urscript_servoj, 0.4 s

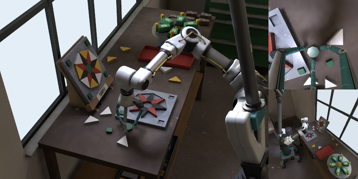R joints 133 5 -102 94 114 -80 33, 605 139 820, 0 0 -100, 63 78 0, 59, tips 0 -36 199, 31 18 199, -31 18 200. Torso joints 126. Base. Camera -59 1149 1974, 42 -67 -61, -85 -52 -1
servoj([2.3291, 0.0822, -1.7735, 1.6403, 1.9862, -1.3907, 0.5813])
rq_move(168)
set_thumb([0.000, -0.036, 0.199])
set_index([0.031, 0.018, 0.199])
set_middle([-0.031, 0.018, 0.200])
set_torso([0.126])
set_base([0.000, 0.000, 0.0000])

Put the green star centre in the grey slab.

servoj([2.3278, 0.0819, -1.7742, 1.6415, 1.9849, -1.3886, 0.5826])
rq_move(182)
set_thumb([0.000, -0.031, 0.199])
set_index([0.027, 0.016, 0.199])
set_middle([-0.027, 0.015, 0.200])
